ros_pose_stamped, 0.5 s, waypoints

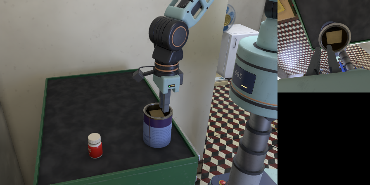R 624 271 128, 0 0 -100, 0 -100 0, 16. Camera 859 862 535, -23 -85 -48, -97 26 0
pose: {position: {x: 0.6244, y: 0.2713, z: 0.1283}, orientation: {x: -1.000, y: -0.001, z: 0.000, w: 0.000}}
gripper: {position: 0.0160}

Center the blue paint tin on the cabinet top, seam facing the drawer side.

pose: {position: {x: 0.6292, y: 0.2825, z: 0.1145}, orientation: {x: -1.000, y: 0.000, z: 0.000, w: 0.000}}
